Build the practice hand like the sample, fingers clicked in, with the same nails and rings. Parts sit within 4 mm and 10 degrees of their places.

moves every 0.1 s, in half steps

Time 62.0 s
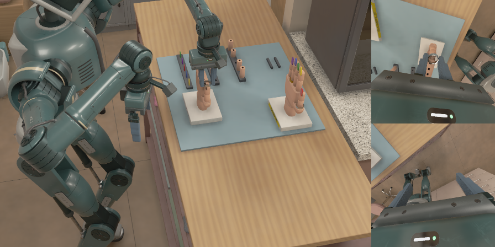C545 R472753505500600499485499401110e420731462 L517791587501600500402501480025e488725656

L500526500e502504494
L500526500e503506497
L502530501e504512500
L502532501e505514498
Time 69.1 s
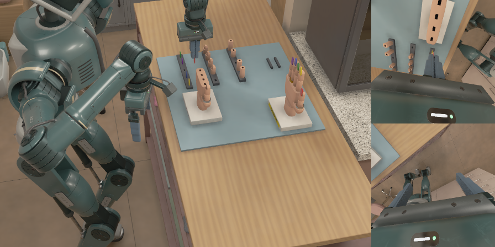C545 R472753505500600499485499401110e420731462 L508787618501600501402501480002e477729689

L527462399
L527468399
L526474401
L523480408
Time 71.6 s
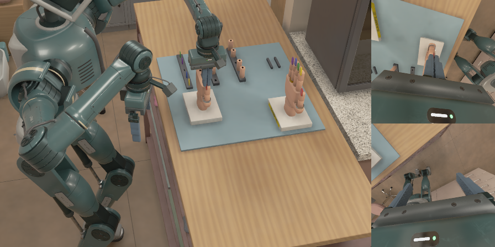C545 R472753505500600499485499401110e420731462 L516790586501600500402501480002e489728656

L498502499
hold
hold
L500500500500500500514
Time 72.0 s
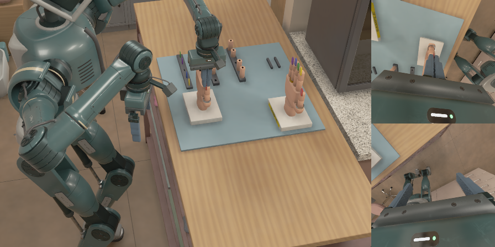C545 R472753505500600499485499401110e420731462 L516791586501600500402501480002e489728656

hold
hold
hold
hold
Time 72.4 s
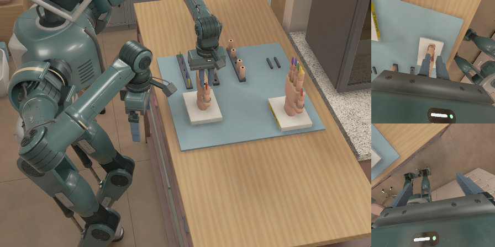C545 R472753505500600499485499401110e420731462 L516791586501600500402501480016e489728656

L500496500
L502488501
L503478503
L506472511
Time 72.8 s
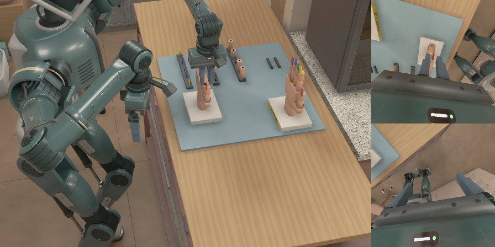C545 R472753504500600499485499401110e420731462 L516788587501600500402501480016e489727656

L518480531e494490521
L533492554500500500517e492498536
L544508573e494510547
L551520584e495518552
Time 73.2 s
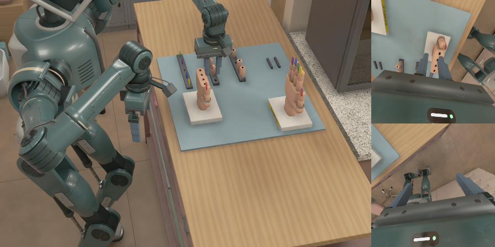C545 R472753504500600499485499401110e420731462 L523786597501600500402501480029e488727663

L554528588e494520549
L554532588
L552534585
L551538584
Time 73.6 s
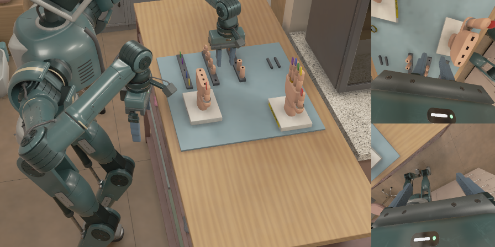C545 R472753504500600499485499401110e420731462 L534792616500600500402500480033e486733673

L553540583
L554544581e499526519
L551546578e502524512
L545546571
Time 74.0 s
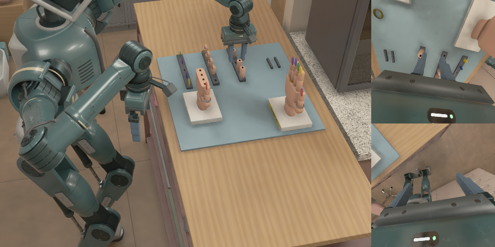C545 R472753505500600499485499401110e420731462 L546802633500600500402500481033e486739678

L536548555
L529546535
L519544518
L509542506
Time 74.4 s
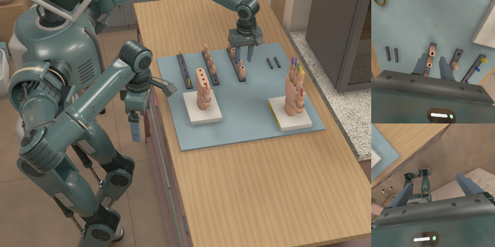C545 R472753505500600499485499401110e420731462 L552812642500600500402500481033e487745678

L502530501
L500518500
L498508499
hold
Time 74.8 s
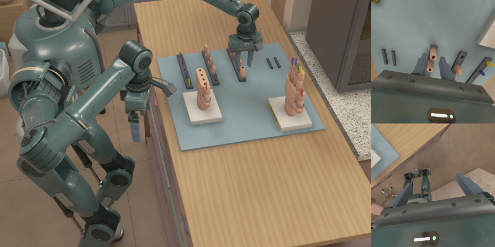C545 R472753505500600499485499401110e420731462 L553816642500600500402500481033e488748678

hold
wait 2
L500504500
L499512502
L499526502
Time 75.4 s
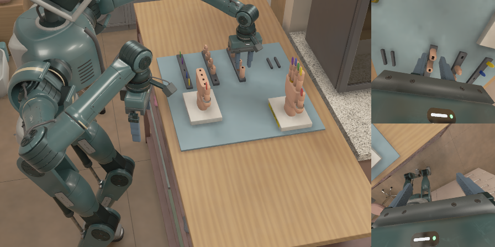C545 R472753505500600499485499401110e420731462 L552818642500600500402500481033e488748678

L499536502e504510495
L499530502
L500516500
L499508502
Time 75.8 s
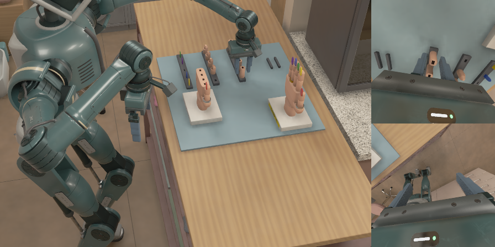C545 R472753505500600499485499401110e420731462 L552823642500600500402500481033e488750678

hold
hold
L500500500500498500468
hold
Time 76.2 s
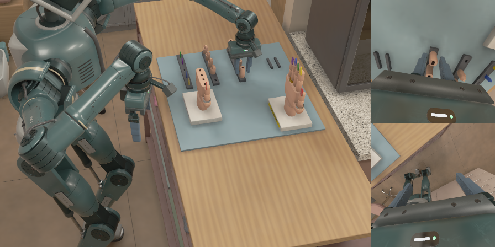C545 R472753505500600499485499401110e420731462 L552824642500600500402500480027e488750678

hold
hold
hold
L498496499
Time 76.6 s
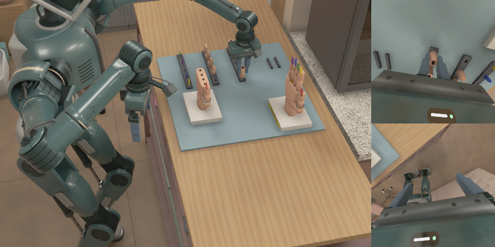C545 R472753505500600499485499401110e420731462 L552824642500600500402500480018e488750678

L498488499
L501476498
L498466495
L490458483
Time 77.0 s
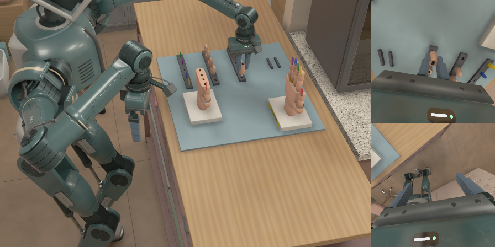C545 R472753505500600499485499401110e420731462 L552818641501600500402501480018e488748678

L478454468
L466448450
L456444437e494462498
L450442431e495456491
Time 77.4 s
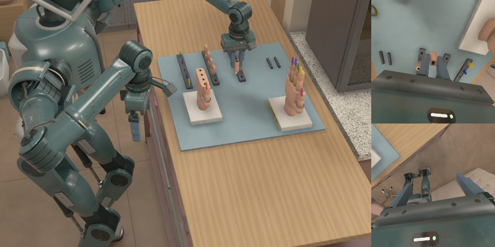C545 R472753505500600499485499401110e420731462 L544807630501600500402501480018e487742679

L449444428
L449446428
L449448428
L445450431
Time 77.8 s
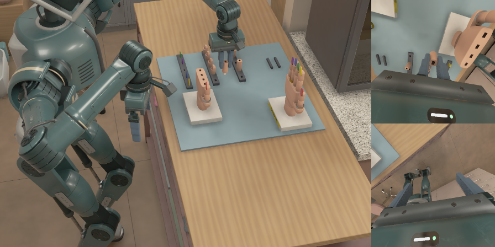C545 R472753505500600499485499401110e420731462 L532795615501600500402501480018e486734675

L443450432e497462475
L443452432
L448452430
L455460435
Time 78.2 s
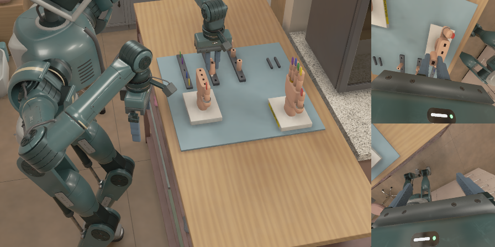C545 R472753505500600499485499401110e420731462 L520785601501600501402501479018e486727669

L463472447500502500500
L476494469
L490514487
L499520497
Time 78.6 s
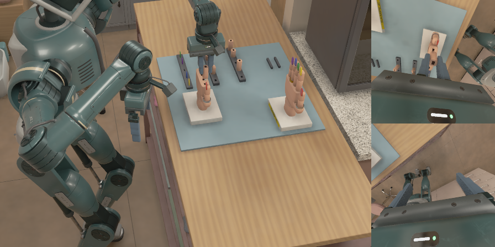C545 R472753505500600499485499401110e420731462 L516785595501600501402501480018e487726664

L500516500
L500508500
hold
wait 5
L500502500
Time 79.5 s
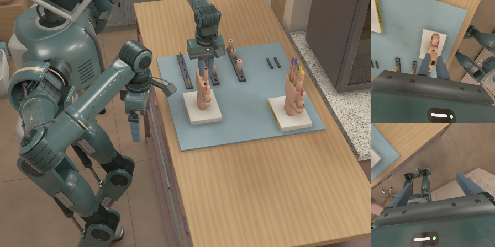C545 R472753505500600499485499401110e420731462 L516786595501600501402501480018e487727664

L500504500
L500508500
L500510500
L500512500
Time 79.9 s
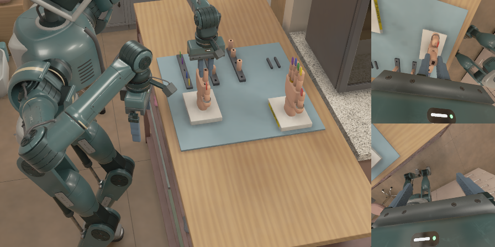C545 R472753505500600499485499401110e420731462 L516788595501600501402501480018e487727664

L500512500e501500498
L499508502e501500498
L499504502e499496497
Le501500498
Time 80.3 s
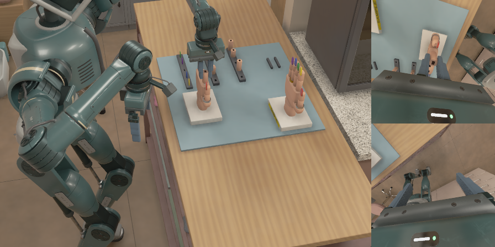C545 R472753504500600499485499401110e420731462 L516789595501600500402501480018e487727664

L500504500501500503500
hold
hold
L499508502
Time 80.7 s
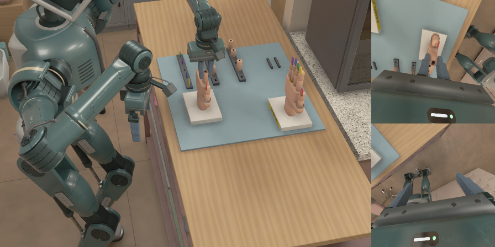C545 R472753505500600499485499401110e420731462 L516789595500600501402500480018e488727664

L500514500
L500524500
L499532502
L499532504
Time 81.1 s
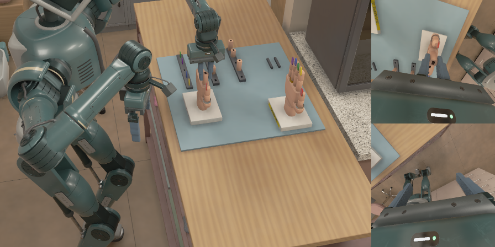C545 R471753504500600499485499401110e420731462 L516790594501600500402501480018e488728664

L500534504
L500530504
L500520504
L499508504
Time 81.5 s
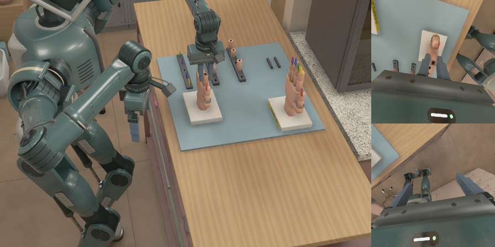C545 R471753504500600499485499401110e419731462 L516791594501600500402501480018e488729664

L499498504
L499492502
L500490500
L500490500
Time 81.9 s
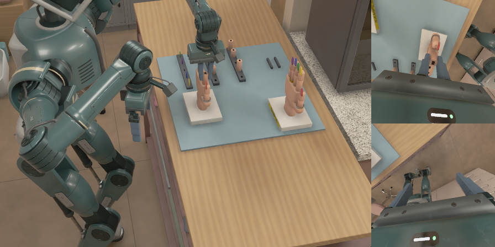C545 R472753505500600499485499401110e420731462 L516791595500600501402500480018e488728664

hold
hold
hold
hold
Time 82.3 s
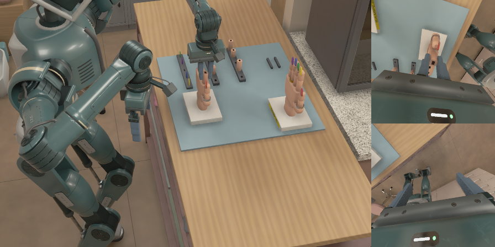C545 R472753505500600499485499401110e420731462 L516790595500600501402500480018e488728664

hold
hold
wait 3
L500502500
L501504498
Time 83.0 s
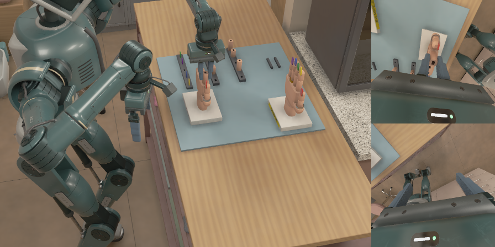C545 R472753505500600499485499401110e420731462 L516790595500600501402500480018e488728664

L500506500
L500504500500500500514
L500502500
hold
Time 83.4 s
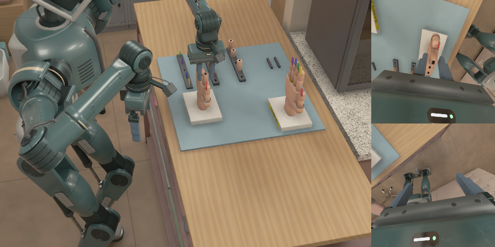C545 R472753505500600499485499401110e420731462 L516791595500600501402500480031e488729664

hold
hold
L500496500
L500488500e496490500
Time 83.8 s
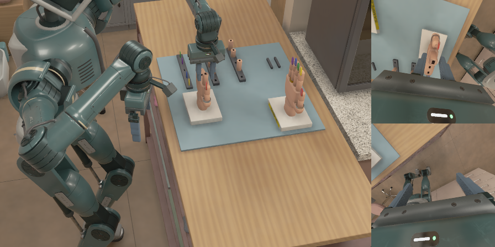C545 R472753505500600499485499401110e420731462 L516790595500600501402500480032e488729664

L499474502e493484502
L499462508e491482507
L503466529e488486525
L511478554e484494545
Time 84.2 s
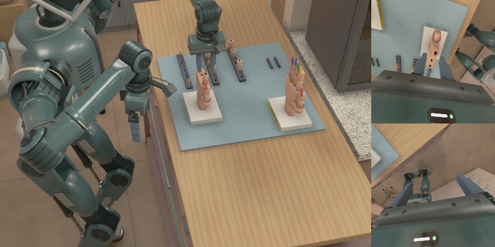C545 R472753504500600499485499401110e420731462 L516784599500600501402500480032e486725666

L514502579e481508564
L517520593e478518573
L516534596e475524574
L516542596501500498500e475530570
